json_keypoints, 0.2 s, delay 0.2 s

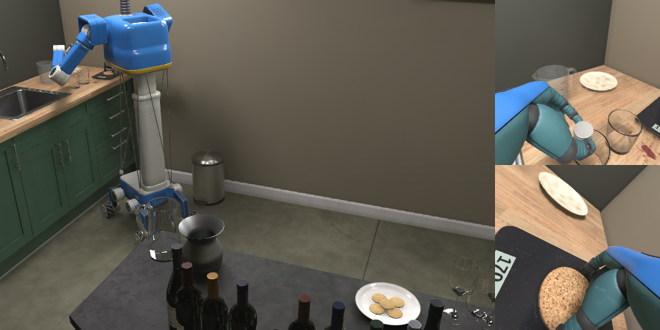R 681 -137 38, 0 0 -100, 99 13 0, 75, tips 15 -15 122, 15 107 123, 6 44 73. L 546 210 182, 17 -62 -76, -97 -26 0, 16, tips 15 -25 124, 15 -68 125, 6 -44 72. Base. Camera -2941 1530 1127, 69 -58 -44, -64 -77 0
{"right": {"points": [680.4, -137.0, 158.4, 633.7, -143.3, 38.2, 728.1, -130.7, 38.6], "thumb": [14.8, -14.9, 121.9], "index": [15.0, 106.9, 123.2], "middle": [6.3, 43.7, 72.8]}, "left": {"points": [526.1, 284.8, 273.3, 528.7, 205.3, 181.6, 563.4, 214.6, 181.6], "thumb": [15.5, -25.0, 124.2], "index": [15.4, -68.0, 125.2], "middle": [6.3, -43.8, 72.3]}, "base": [0.0, 0.0, 0.000]}

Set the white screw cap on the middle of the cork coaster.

{"right": {"points": [679.1, -137.0, 176.0, 634.3, -143.0, 55.8, 725.2, -130.9, 56.3], "thumb": [15.8, -12.8, 123.1], "index": [15.9, 106.1, 124.1], "middle": [6.3, 43.8, 74.3]}, "left": {"points": [536.3, 261.8, 270.8, 539.4, 182.6, 179.2, 571.7, 191.0, 179.1], "thumb": [15.5, -26.6, 123.9], "index": [15.5, -66.0, 124.7], "middle": [6.2, -43.7, 72.2]}, "base": [0.1, 0.0, 0.000]}
